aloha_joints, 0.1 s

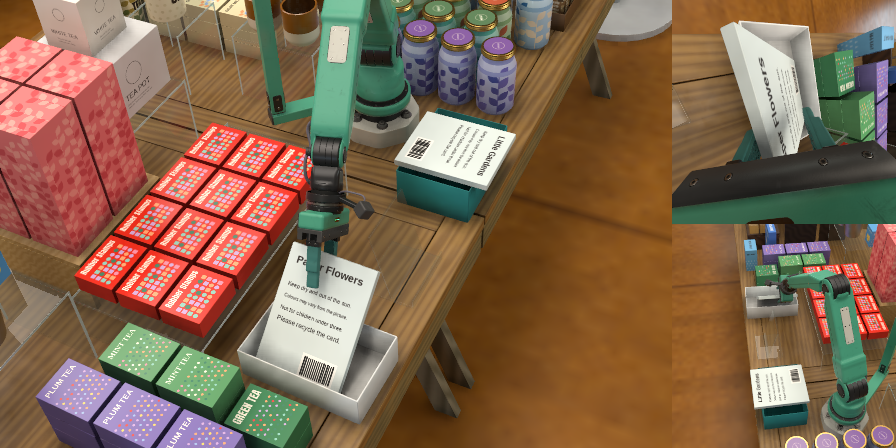R joints 29 27 101 14 -77, 522 -294 145, 53 -30 -80, 56 -58 59, 51. Camera 1550 -502 1350, -68 16 -72, 30 95 -7
[0.513, 0.476, 1.765, 0.250, -1.340, 0.47]

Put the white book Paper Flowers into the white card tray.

[0.502, 0.455, 1.846, 0.189, -1.337, 0.55]
